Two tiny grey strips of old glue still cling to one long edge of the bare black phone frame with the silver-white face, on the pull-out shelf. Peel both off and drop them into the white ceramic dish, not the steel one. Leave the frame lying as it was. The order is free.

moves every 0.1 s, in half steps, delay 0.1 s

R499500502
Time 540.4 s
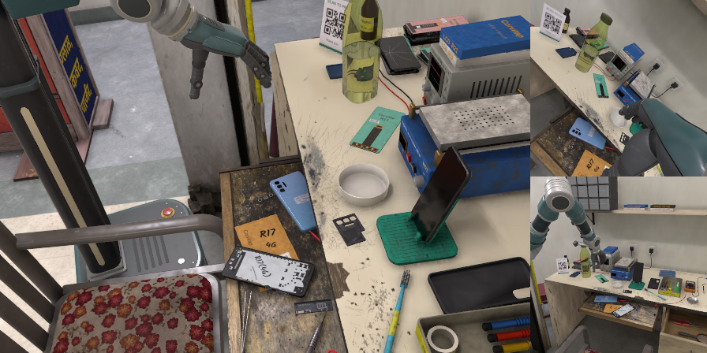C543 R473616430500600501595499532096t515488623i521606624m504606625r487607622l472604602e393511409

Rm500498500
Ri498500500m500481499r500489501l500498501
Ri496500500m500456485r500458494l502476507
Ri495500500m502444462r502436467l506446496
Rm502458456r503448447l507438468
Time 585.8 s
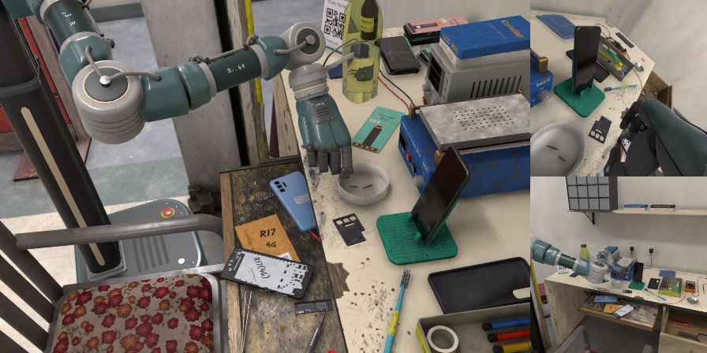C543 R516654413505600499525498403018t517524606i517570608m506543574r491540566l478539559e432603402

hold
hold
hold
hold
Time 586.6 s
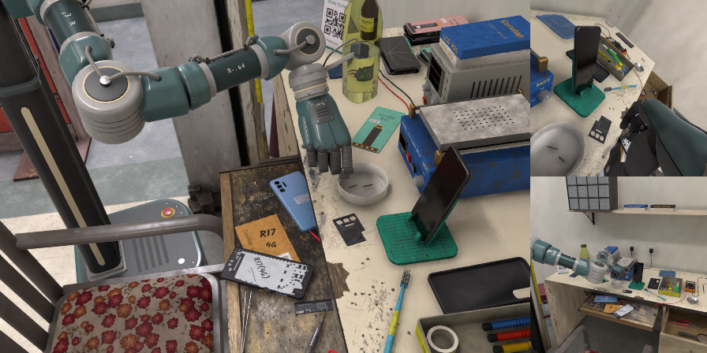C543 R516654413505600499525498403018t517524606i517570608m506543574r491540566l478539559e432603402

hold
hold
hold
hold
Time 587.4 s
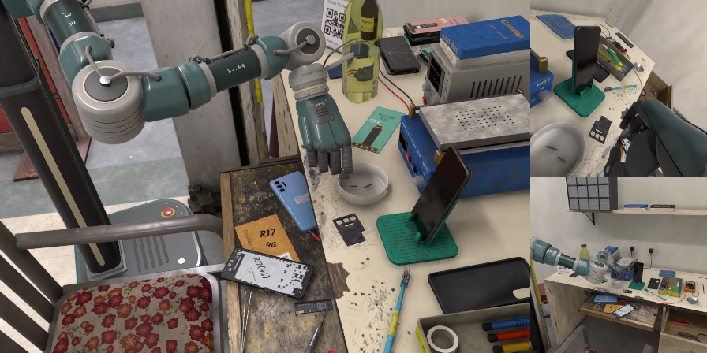C543 R516654413505600499525498403018t517524606i517570608m506543574r491540566l478539559e432603402

hold
hold
hold
hold
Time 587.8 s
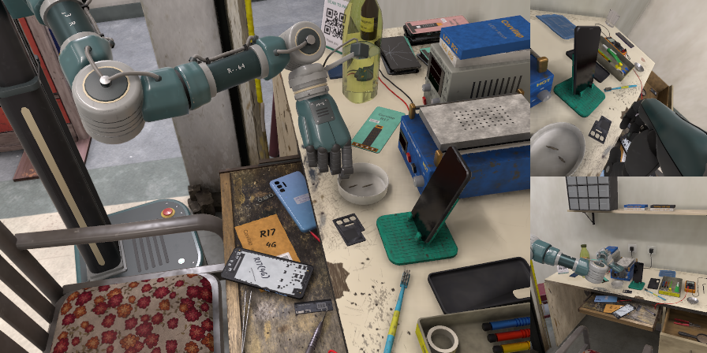C543 R516654413505600499525498403018t517524606i517570608m506543574r491540566l478539559e432603402

hold
hold
hold
hold
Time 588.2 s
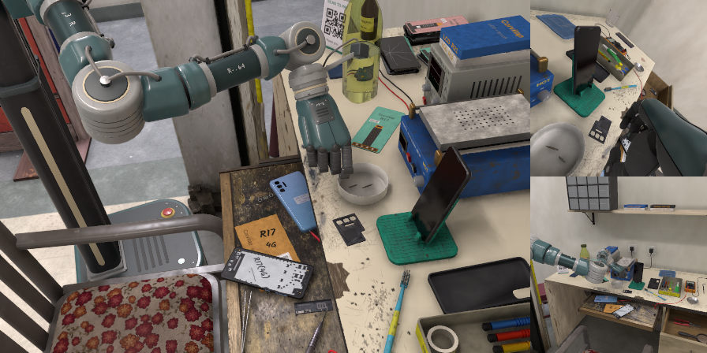C543 R516654413505600499525498403018t517524606i517570608m506543574r491540566l478539559e432603402

done
